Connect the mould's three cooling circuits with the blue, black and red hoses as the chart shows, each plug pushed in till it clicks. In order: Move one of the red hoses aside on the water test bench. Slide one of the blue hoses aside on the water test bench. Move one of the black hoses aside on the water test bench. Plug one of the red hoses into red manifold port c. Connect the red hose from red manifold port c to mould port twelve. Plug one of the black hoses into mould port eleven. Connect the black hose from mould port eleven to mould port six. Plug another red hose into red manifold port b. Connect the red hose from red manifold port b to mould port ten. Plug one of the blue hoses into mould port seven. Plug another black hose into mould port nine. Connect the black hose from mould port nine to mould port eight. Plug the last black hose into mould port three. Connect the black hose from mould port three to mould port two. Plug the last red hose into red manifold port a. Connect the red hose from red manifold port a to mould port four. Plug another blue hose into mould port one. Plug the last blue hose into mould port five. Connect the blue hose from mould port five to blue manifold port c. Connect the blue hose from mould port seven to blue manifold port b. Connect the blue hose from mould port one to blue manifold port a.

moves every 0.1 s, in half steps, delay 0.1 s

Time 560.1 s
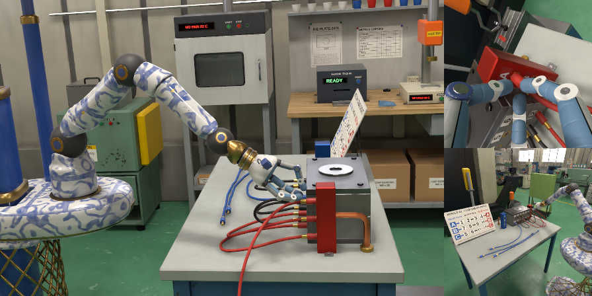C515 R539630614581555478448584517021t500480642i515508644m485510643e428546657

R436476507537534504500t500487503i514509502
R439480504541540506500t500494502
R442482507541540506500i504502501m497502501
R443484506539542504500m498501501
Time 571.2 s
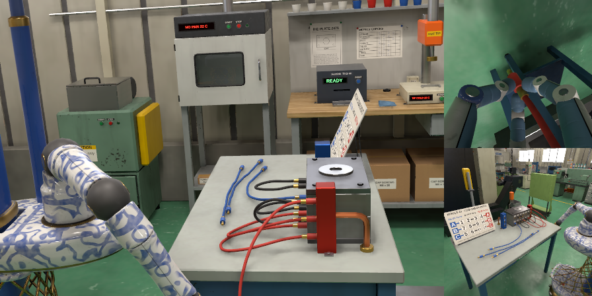C515 R495736576541587526569452554010t500488646i512507647m488507646e429611558

hold
Ri489494494
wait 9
R492492494497500503500t500512493i483490489m517491490
R484486485495500507500t500518489i476486483m524487483
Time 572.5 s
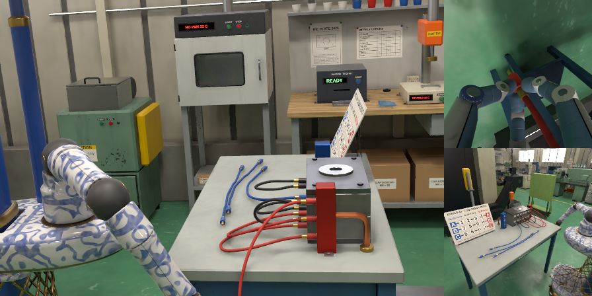C515 R494736576541588526569452555009t500489646i512507646m489506646e429610558

R480478478495500513500t500519489i476486482m524487483
R476472473494500517500t500518489
R470464468489500521500
R466454463486500523500i476488483m524488483e553424549
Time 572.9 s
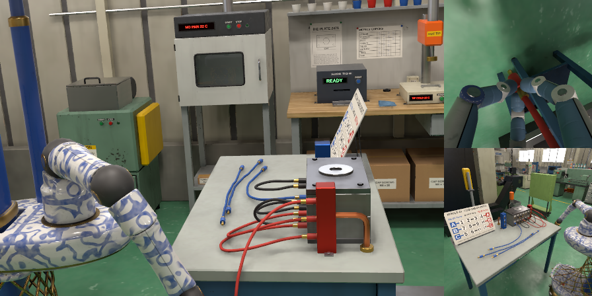C515 R489731571532592522573462557007t500490645i511505646m489506646e434599562

R465440465483500526500
R465430467480500529500
R466426469479500530500
R467424470479500530500
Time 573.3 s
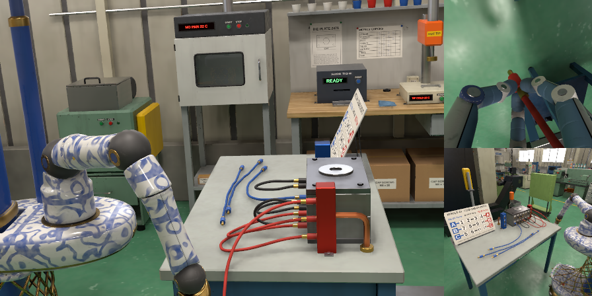C515 R481719563514599510578483560007t500490645i511506646m489506646e445580578

R470424473479500530500
R469422475477500532500
R468420480479502530500
R470420485480504529500
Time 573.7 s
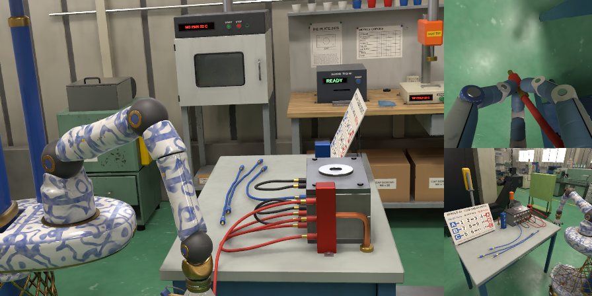C515 R473702558493600494579509560006t500491645i511505646m490506646e453569597

R469420490482504528500
R471420495482506528500t500517490i475489483
R469420499480506526500
R469420499483506526500e507482572
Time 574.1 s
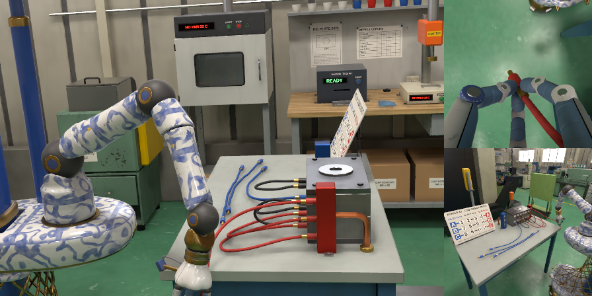C515 R466685555474595482578532555006t500491645i511506646m490506646e454562613

R470420500483506526500e504486564
R470422503485508525500e499486555
R470422509486510523500
R471422516488512522500
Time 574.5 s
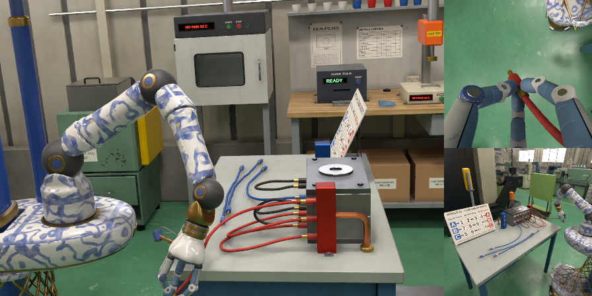C515 R458668556458587474573550546006t500491645i511506646m490506646e454557625

R473422524491516519500
R473424530492518518500
R473424533494518517500
R474424534494518517500
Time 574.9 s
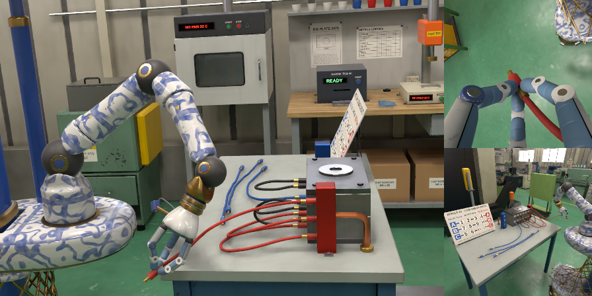C515 R452651561444579474571562534006t500491645i511506646m489506646e449551632

R476426536494520517500
R478430542495522515500e486486526
R482440552497524514500t500516491i474489483m525488483
R487446563498528513500
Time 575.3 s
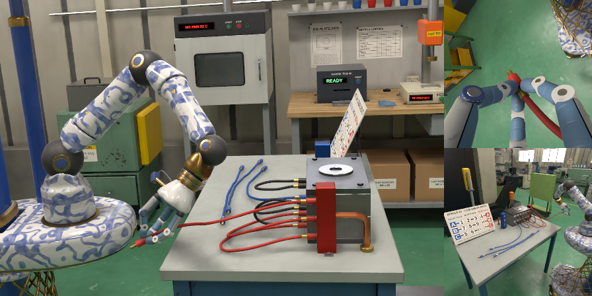C515 R446635570433572480568570521006t500491645i511506646m489506646e445547638

R491454570498532510500
R494462573500534508500
R496468569501532507500t500515491i474488482
R497470562501528504500
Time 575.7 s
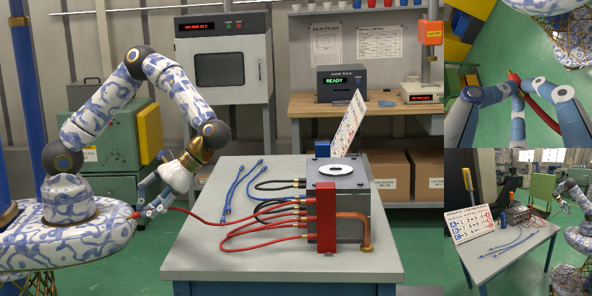C515 R444626585426567495567574505006t500491645i511507646m490506646e442544642

R498474554501524504500
R498480545501520504500e495498513
R499484534500516503500
R499488525500512503500
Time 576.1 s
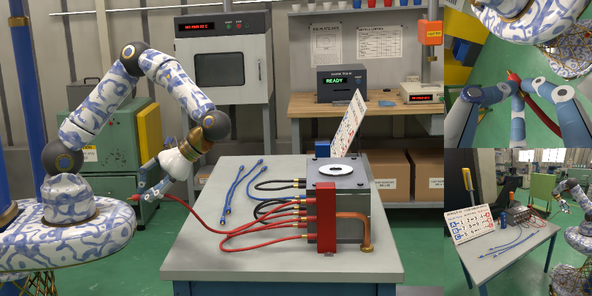C515 R443620597424565507565576494006t500491645i511507646m489506646e439542644

Ri473488481m525489482
R501498504
hold
hold
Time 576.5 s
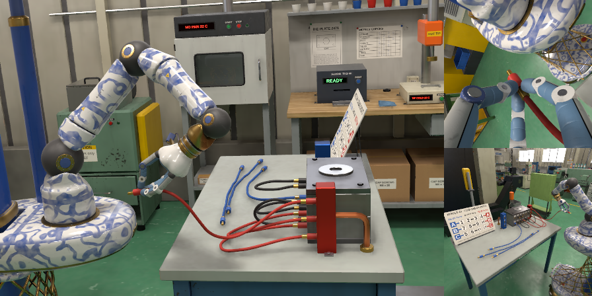C515 R443619599424564510564576492006t500491645i511507646m489506646e439542644

hold
hold
B501505500
B502513500
B503523500
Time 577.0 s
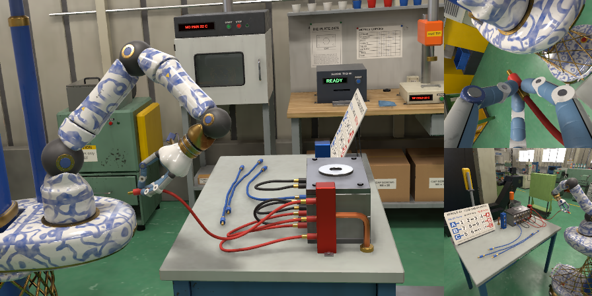C515 R443619601424564510564577492006t500491645i511507646m489506646e439542647

B503532500
B504540500
Rt500514492m526490483 B505545500
B506549499
